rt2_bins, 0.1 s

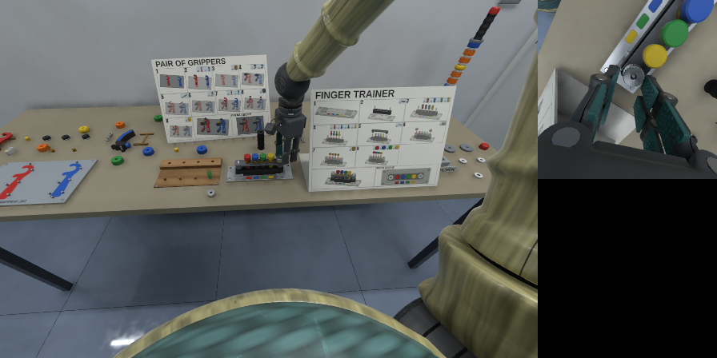R 620 -234 78, 0 1 -100, 99 14 0, 31. Base. Head -17 46. Camera 127 -24 512, 66 -20 -72, -29 -96 0

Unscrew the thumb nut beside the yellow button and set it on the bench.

0 125 129 128 128 128 83 166 128 128 128 128 128
